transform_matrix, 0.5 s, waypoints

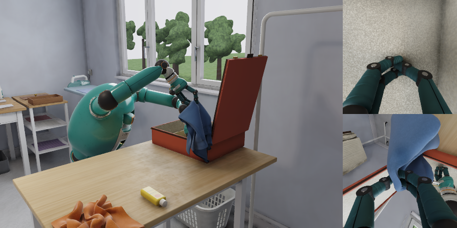R 627 -262 329, 63 17 -76, -77 31 -56, 3, tips 0 -18 144, 12 0 144, -12 4 148. L 598 -64 18, 32 -18 -93, -49 -87 0, 0, tips 0 -5 139, 12 -2 145, -12 10 137. Base. Camera 909 -1606 624, -27 93 -25, 96 28 -1
right matrix: -0.137 -0.767 0.627 0.627 -0.937 0.306 0.170 -0.262 -0.322 -0.564 -0.761 0.329; gripper: 0.003; thumb: 0.000 -0.018 0.144; index: 0.012 0.000 0.144; middle: -0.012 0.004 0.148
left matrix: 0.810 -0.491 0.321 0.598 -0.456 -0.871 -0.182 -0.064 0.369 0.001 -0.929 0.018; gripper: 0.000; thumb: 0.000 -0.005 0.139; index: 0.012 -0.002 0.145; middle: -0.012 0.010 0.137
base: 0.000 0.000 0.000

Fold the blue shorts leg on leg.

right matrix: -0.134 -0.763 0.633 0.628 -0.936 0.307 0.172 -0.263 -0.325 -0.570 -0.755 0.329; gripper: 0.000; thumb: 0.000 0.007 0.132; index: 0.012 -0.018 0.135; middle: -0.012 -0.020 0.134
left matrix: 0.816 -0.488 0.310 0.597 -0.459 -0.873 -0.166 -0.060 0.351 -0.007 -0.936 -0.004; gripper: 0.001; thumb: 0.000 -0.001 0.143; index: 0.012 -0.001 0.145; middle: -0.012 0.001 0.145
